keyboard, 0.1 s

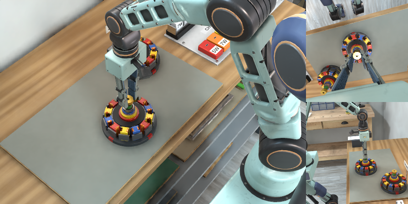R -68 967 815, -1 100 1, -61 0 -79, 27. Base. Camera 1106, 0 77 64, 100 0 0

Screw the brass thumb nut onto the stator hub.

> z14
